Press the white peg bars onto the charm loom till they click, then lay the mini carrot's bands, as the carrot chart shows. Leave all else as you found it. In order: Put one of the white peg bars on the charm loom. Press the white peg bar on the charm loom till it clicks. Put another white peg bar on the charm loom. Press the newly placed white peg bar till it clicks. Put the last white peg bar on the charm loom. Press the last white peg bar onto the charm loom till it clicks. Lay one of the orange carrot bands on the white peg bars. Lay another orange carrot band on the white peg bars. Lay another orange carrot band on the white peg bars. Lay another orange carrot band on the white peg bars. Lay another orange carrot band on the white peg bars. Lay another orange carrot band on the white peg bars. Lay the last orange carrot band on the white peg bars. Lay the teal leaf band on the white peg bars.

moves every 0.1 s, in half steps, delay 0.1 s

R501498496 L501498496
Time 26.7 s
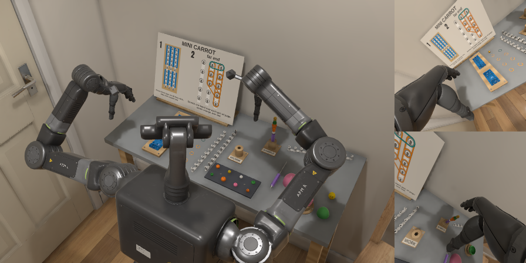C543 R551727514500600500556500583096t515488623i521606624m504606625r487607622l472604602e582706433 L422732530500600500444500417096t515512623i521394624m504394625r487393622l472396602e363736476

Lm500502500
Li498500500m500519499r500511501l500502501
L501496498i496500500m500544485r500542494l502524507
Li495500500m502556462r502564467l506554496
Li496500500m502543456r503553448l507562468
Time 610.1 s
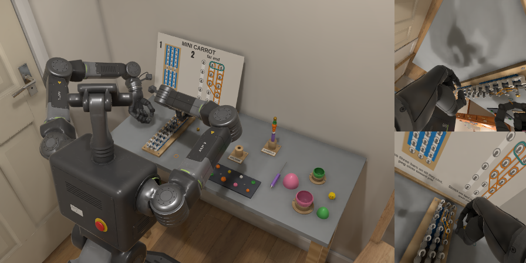C543 R479774558501600500568499573000t518541607i519551608m507543569r490540562l479540556e516715482 L443770556565528429551415513001t518465606i518441608m506457574r490460566l478461559e364705551

R502498532
R502496530499500502500
R502496530
R504496530e477522514
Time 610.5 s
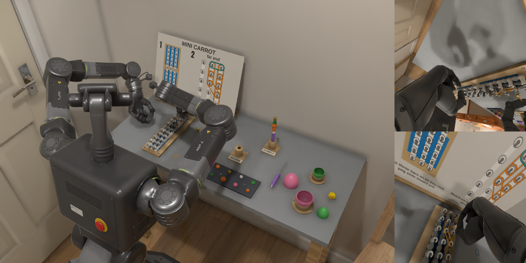C543 R479774565500600500568500573000t518541607i519551608m507543569r490540562l479540556e512716485 L443770556565528429551415513001t518465606i518441608m506457574r490460566l478461559e364705551

R502498532e477534514
R502498532e475536514
R503498528e473524513
R502496517
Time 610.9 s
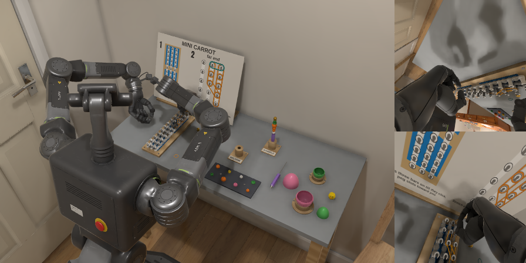C543 R479774572500600500568500573000t518541607i519551608m507543569r490540562l479540556e507721487 L443770556565528429551415513001t518465606i518441608m506457574r490460566l478461559e364705551

hold
hold
hold
hold
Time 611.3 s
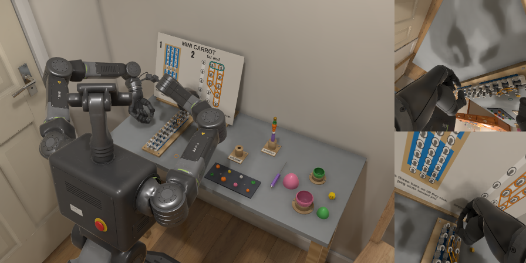C543 R479774574500600500568500573000t518541607i519551608m507543569r490540562l479540556e505722488 L443770556565528429551415513001t518465606i518441608m506457574r490460566l478461559e364705551

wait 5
R501502498
R498506499
R498512499
R499510498
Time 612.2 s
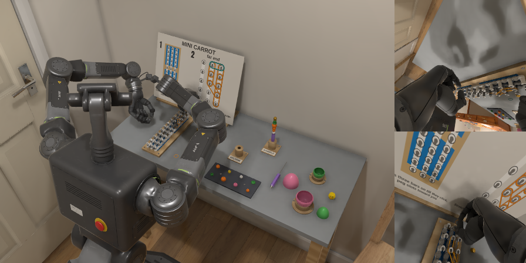C543 R479775575500600500568500573000t518541607i519551608m507543569r490540562l479540556e505723488 L443770556565528429551415513001t518465606i518441608m506457574r490460566l478461559e364705551

R498506493
R496502491
R495500488
R493498488
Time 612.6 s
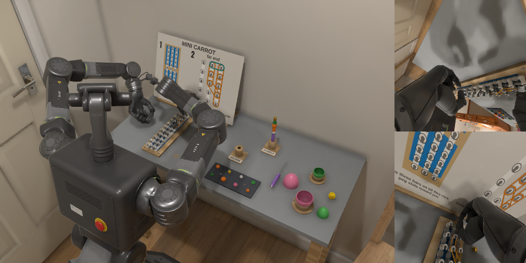C543 R479776574500600500568500573000t518541607i519551608m507543569r490540562l479540556e505724488 L443770556565528429551415513001t518465606i518441608m506457574r490460566l478461559e364705551

R493496488
R493496488
R493498488
R493498488
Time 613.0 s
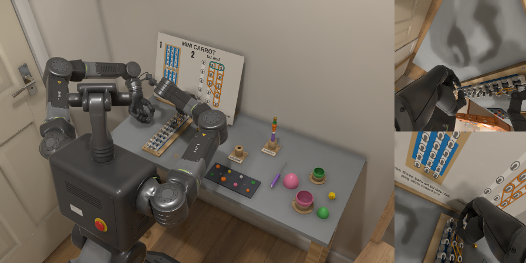C543 R477776572500600500568500573000t518541607i519551608m507543569r490540562l479540556e506724488 L443770556565528429551415513001t518465606i518441608m506457574r490460566l478461559e364705551

R493498488
R494496490
R494496490
R494498490500498500500
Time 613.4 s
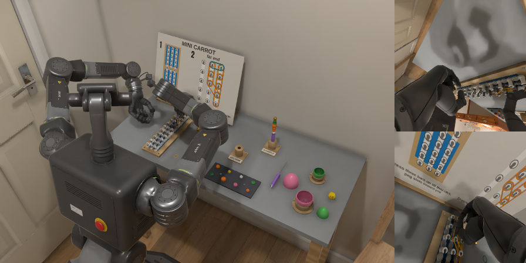C543 R476776570500600500568500573000t518541607i519551608m507543569r490540562l479540556e507724488 L443770556565528429551415513001t518465606i518441608m506457574r490460566l478461559e364705551

R495498488500496500500
R495498488500496500500
R495496488500496500500
R494496490
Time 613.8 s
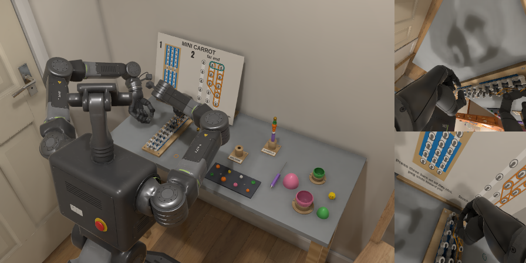C543 R475776569500600500567500574000t518541607i519551608m507543569r490540562l479540556e508724487 L443770556565528429551415513001t518465606i518441608m506457574r490460566l478461559e364705551

R496496493500498500500
hold
hold
hold
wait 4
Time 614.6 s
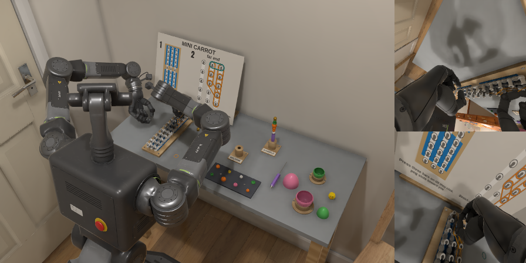C543 R474776568500600500566500575000t517541607i519551608m507543569r490540562l479540556e508724487 L443770556565528429551415513001t518465606i518441608m506457574r490460566l478461559e364705551

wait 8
R499496496505498497500
R500494494510494494500
R498494491510492493500e512512495
R496494491508492494500e509518496
R494498490505492495500
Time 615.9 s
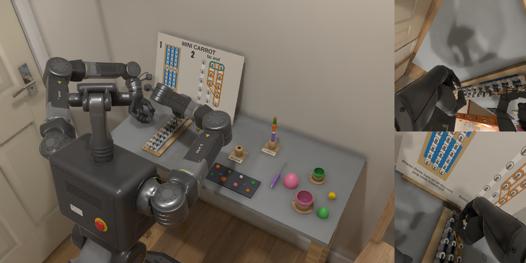C543 R474776568503600505563494577000t517541607i519551609m507543569r490540562l479540556e510724486 L443770556565528429551415513001t518465606i518441608m506457574r490460566l478461559e364705551

R496496491505492495500
R494498490505492495500
R494496490505492497500
hold
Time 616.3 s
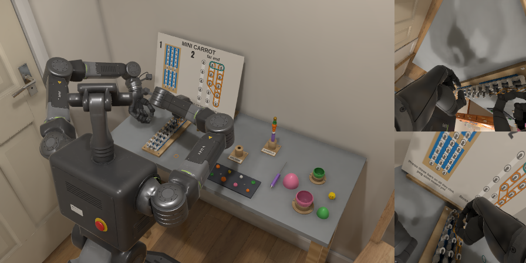C543 R473776566506599509559489580000t518541607i519552609m507544569r490540562l479540556e512726485 L443770556565528429551415513001t518465606i518441608m506457574r490460566l478461559e364705551

R500496494
hold
hold
hold
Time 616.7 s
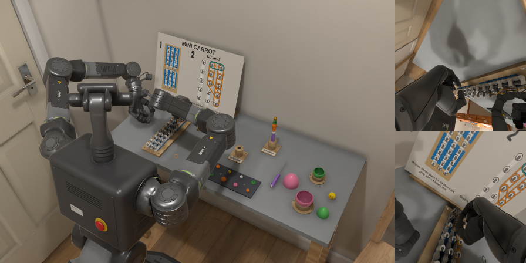C543 R473776566507599510557488581000t518542606i519552609m507544569r490540562l479540556e513726485 L443770556565528429551415513001t518465606i518441608m506457574r490460566l478461559e364705551

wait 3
R499498496500498500500
R499496498500492500500t500503498i501494496r500501499l500500499
R499496498500482500500t501504498m500500497r500501497l500500498
R499496496500472500500
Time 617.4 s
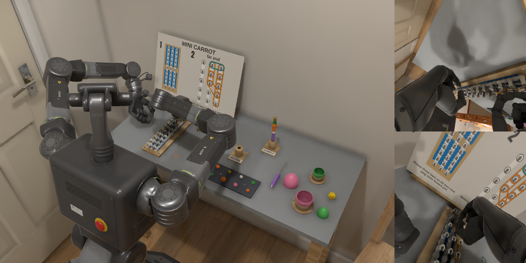C543 R473776566506599510554488583000t518542606i519552609m507544569r490541562l479540556e513726484 L443770556565528429551415513001t518465606i518441608m506457574r490460566l478461559e363705551

R499498496500464500500i501494496m500500497r500500497l500501498
R499496496498460501500t500504498m500500497r500501497l500501498
R499496498498458501500m500500497l500501498
R497496497498458501500r500501498l500501498e526498482
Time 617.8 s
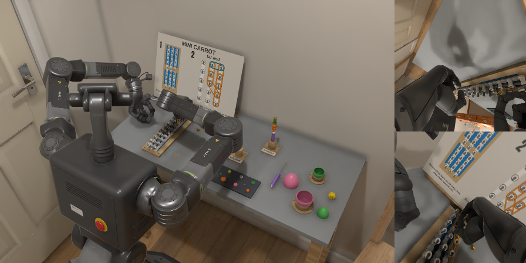C543 R473775566504599510533489594000t518542606i519552609m507544565r490542558l478541553e518726481 L443770556565528429551415513001t518465606i518441608m506457574r490460566l478461559e364705551

R497498497499458502500m500501498r500501498l500501498
R497496497499458502500
R497496497499458502500
R497496497500458500500
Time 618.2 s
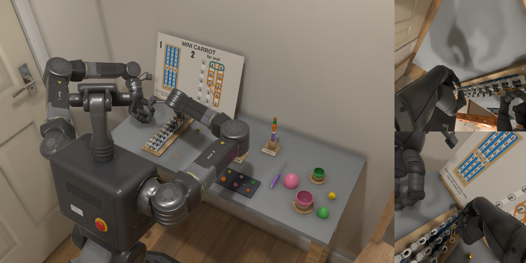C543 R472776566501600509505491599000t518542606i519552609m507545563r490543556l478542551e523727478 L443770556565528429551415513001t518465606i518441608m506457574r490460566l478461559e363705551

R497496497500458500500
R497496497499458502500
R497496497499458502500
R495496495499458502500
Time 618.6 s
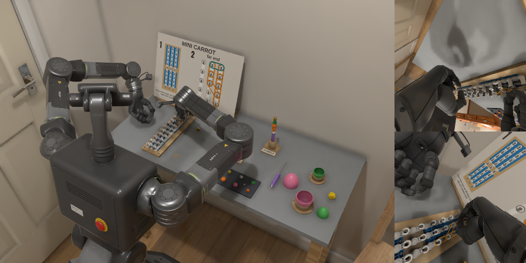C543 R472776566498600509477491597000t518542606i519552609m507545563r490543556l478542551e526728475 L443770556565528429551415513001t518465606i518441608m506457574r490460566l478461559e363705551

R495496495500458500500e501508498
R495496495500458500500
R493496494500456500500
R493496494499456502500
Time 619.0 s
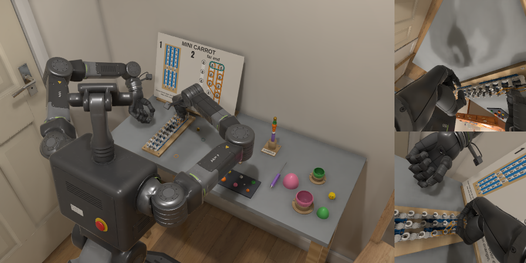C543 R472776566496600507451492587000t518542606i519552609m507545563r490543556l478542551e527730475 L443770556565528429551415513001t518465606i518441608m506457574r490460566l478461559e363705551

R493496494499458502500
R493496494499458502500
R491498493502460501500
R491496493501464502500
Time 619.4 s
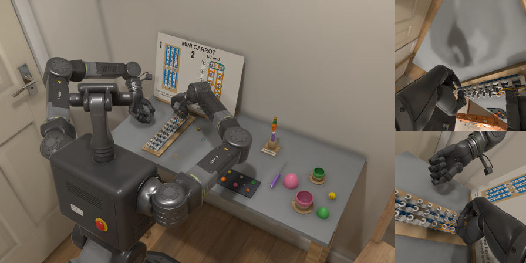C543 R471776566494600506429492570000t517542606i519552609m507545563r490543556l478542551e524734476 L443770556565528429551415513001t518465606i518441608m506457574r490460566l478461559e363705551

R492496492499472502500
R494496492499484502500
R493496494500492500500
hold
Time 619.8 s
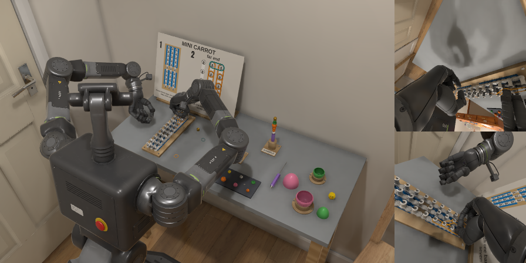C543 R471776566492600505419491558000t517542606i519552609m507545563r490543556l478542551e521736478 L443770556565528429551415513001t518465606i518441608m506457574r490460566l478461559e363705551

hold
hold
hold
hold
hold
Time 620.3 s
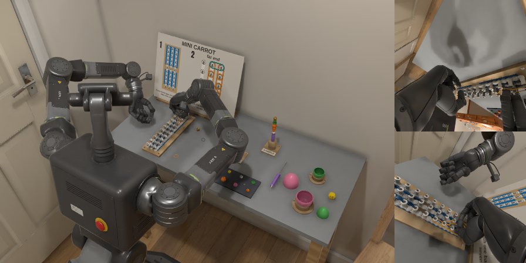C543 R471776566493600505419491557000t517542606i519552609m507545563r490543556l478542551e521736479 L443770556565528429551415513001t518465606i518441608m506457574r490460566l478461559e363705551

hold
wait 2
R498496491501500502500t501505497
R499498489503500505500i502493496
R501500490503500505500
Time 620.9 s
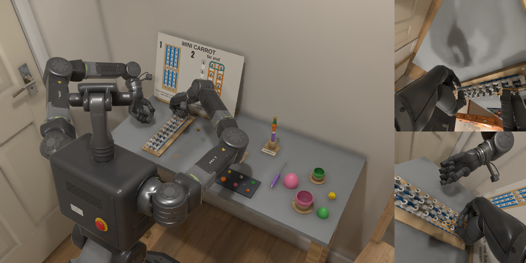C543 R471776566492600505419490558000t517542606i519552609m507545563r490543556l478542551e521736478 L443770556565528429551415513001t518465606i518441608m506457574r490460566l478461559e363705551

R496500491
R496502493501498502500
R496502493
R496504493
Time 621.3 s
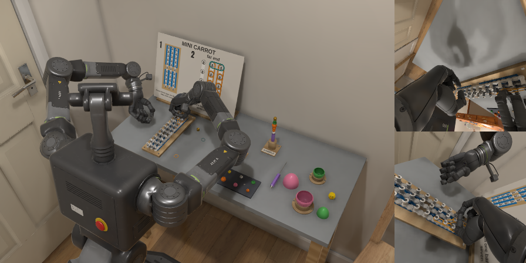C543 R471776565490599507419488557000t519541607i522550609m507545563r490543556l478542551e522738477 L443770556565528429551415513001t518465606i518441608m506457574r490460566l478461559e363705551

R498504491
hold
R501502490
R503502488
R503500488
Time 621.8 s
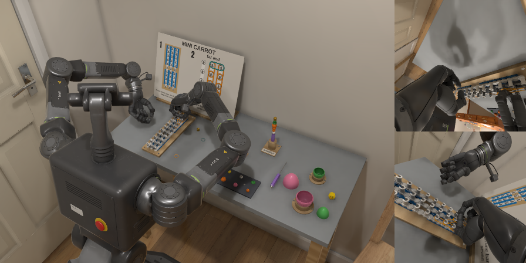C543 R472777565490599507419488557000t519541606i522550608m507545563r490543556l478542551e523738477 L443770556565528429551415513001t518465606i518441608m506457574r490460566l478461559e363705551

R503500488e505496497
R503500488
R503500488
R501500488
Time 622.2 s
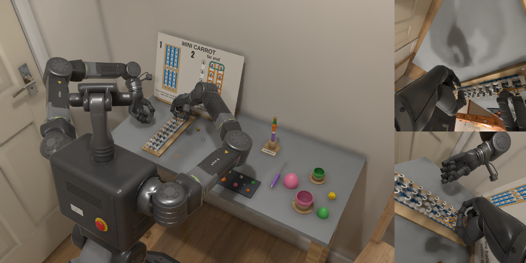C543 R473777564490599507419488557000t519541606i522551608m507545563r490543556l478542551e524738476 L443770556565528429551415513001t518465606i518441608m506457574r490460566l478461559e363705551

R503500488
R503500488
R503500488i498494496
hold
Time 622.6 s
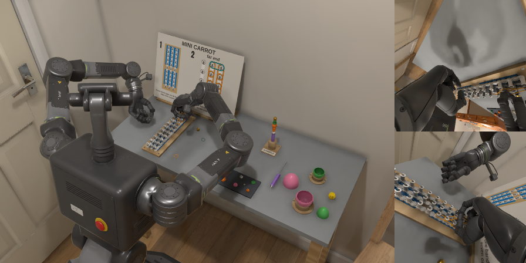C543 R473777564490599507419488557000t519541607i522551609m507545563r490543556l478542551e525738476 L443770556565528429551415513001t518465606i518441608m506457574r490460566l478461559e363705551

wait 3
R498500493
R498502493
R500504494
R500504494
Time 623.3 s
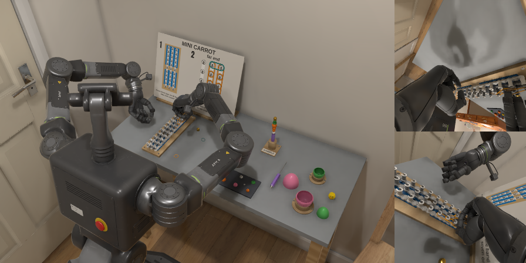C543 R474777563490599507419488557000t517542606i519551609m507545563r490543556l478542551e525738475 L443770556565528429551415513001t518465606i518441608m506457574r490460566l478461559e363705551

hold
hold
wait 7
R497502495497500497500
R495504496495500495500
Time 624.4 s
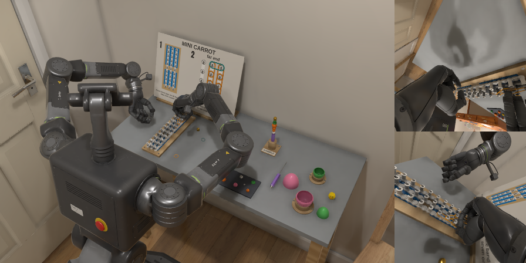C543 R474777563490599507419488557000t517542606i519551609m507545563r490543556l478542551e525738475 L443770556565528429551415513001t518465606i518441608m506457574r490460566l478461559e363705551

R492502498495500495500
R493502496
R493500496
R493500496
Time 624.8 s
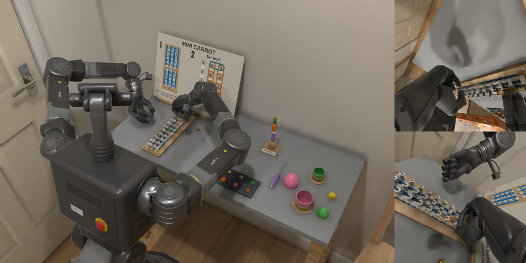C543 R473778564493600505419491558000t517542606i519551609m507545563r490543556l478542551e523737477 L443770556565528429551415513001t518465606i518441608m506457574r490460566l478461559e363705551

R490500497499500498500
R490500497
R490500497
R490500497
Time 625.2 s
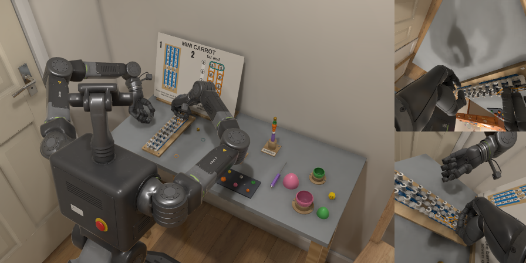C543 R472778565494600504419492558000t517541606i519551609m507545563r490543556l478542551e522736478 L443770556565528429551415513001t518465606i518441608m506457574r490460566l478461559e363705551

R490502497
R490502497498498499500
hold
hold
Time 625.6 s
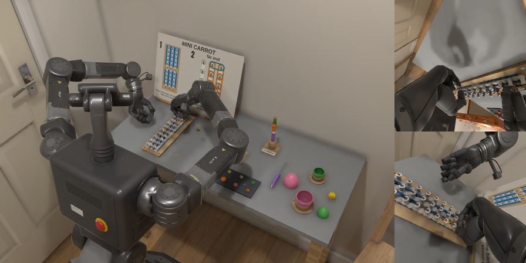C543 R472778565494600504419493558000t518541606i519551609m507545563r490543556l478542551e521736478 L443770556565528429551415513001t518465606i518441608m506457574r490460566l478461559e363705551

R493502494
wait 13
R496500493
R496498493
R498498491
R501498490
R501498490
R501498490
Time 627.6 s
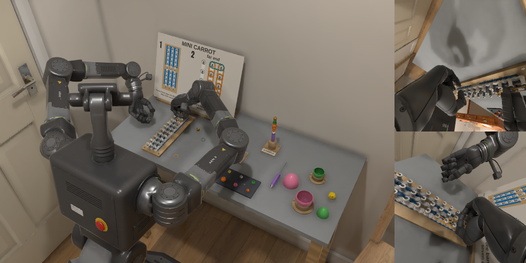C543 R472778565494600504419493558000t517541606i519551609m507545563r490543556l478542551e521736478 L443770556565528429551415513001t518465606i518441608m506457574r490460566l478461559e363705551

R501498488
R501498488
R503498488
R503498488
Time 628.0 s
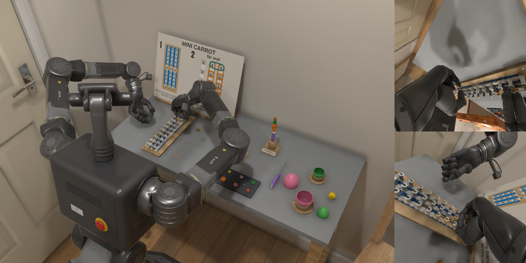C543 R473777564494600504419493558000t517542606i519551609m507545563r490543556l478542551e522736478 L443770556565528429551415513001t518465606i518441608m506457574r490460566l478461559e363705551

R503498488
R503498488
R503498488
hold
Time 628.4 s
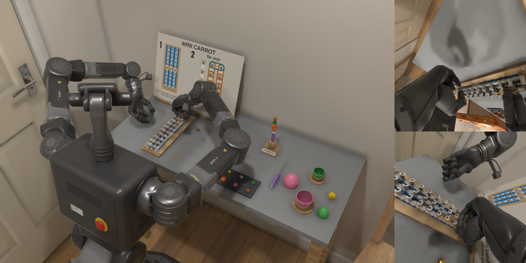C543 R473777564494600504419493558000t517542606i519552609m507545563r490543556l478542551e523736477 L443770556565528429551415513001t518465606i518441608m506457574r490460566l478461559e363705551

hold
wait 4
R498498493
R495498495
R495498495499500498500
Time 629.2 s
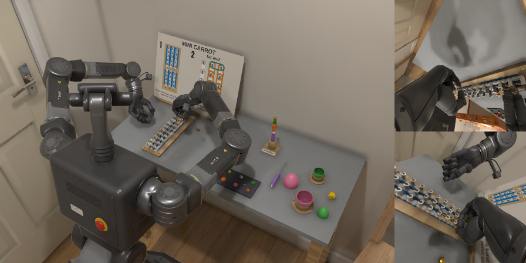C543 R474777564494600504419493558000t517542606i519552609m507545563r490543556l478542551e523736477 L443770556565528429551415513001t518465606i518441608m506457574r490460566l478461559e363705551

R495498496
R493498496499498498500
R493500496
R493498496499498498500
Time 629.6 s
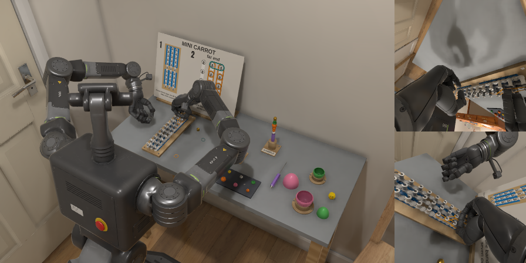C543 R473777564495600503419494558000t517542606i519552609m507545563r490543556l478542551e522736478 L443770556565528429551415513001t518465606i518441608m506457574r490460566l478461559e363705551

R491498495
R490498497499500498500
R490498497497500497500
R493496496494500492500
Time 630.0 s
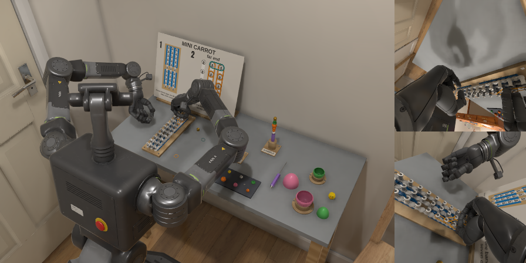C543 R472777565497600503418496558000t517542606i519551609m507545563r490543556l478542551e521735479 L443770556565528429551415513001t518465606i518441608m506457574r490460566l478461559e363705551

R493496494489498487500
R493494494488498482500
R493494496488500482500
R493496494491500489500
